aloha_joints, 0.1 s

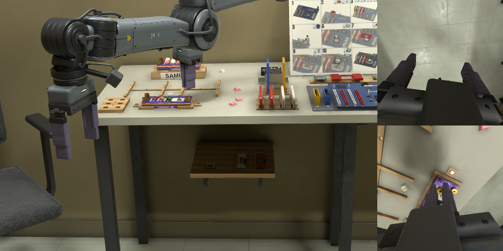R joints -11 18 -30 104 -65 -79 -136, 234 -116 64, 0 0 -100, -81 58 0, 13. L joints -1 2 70 101 5 -103 -75, 166 627 169, 0 0 -100, 0 -100 0, 94. Torso joints 583. Base. Camera -470 1595 616, 36 -87 -35, -93 -37 -5
[-0.009, 0.038, 1.217, 1.763, 0.092, -1.796, -1.306, 1.00, -0.190, 0.321, -0.523, 1.823, -1.137, -1.382, -2.376, 0.13, 0.583, 0.000, 0.000, 0.000]

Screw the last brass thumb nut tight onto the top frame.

[-0.009, 0.037, 1.218, 1.763, 0.092, -1.796, -1.307, 1.00, -0.146, 0.374, -0.604, 1.796, -1.080, -1.328, -2.397, 0.07, 0.583, 0.000, 0.000, 0.000]
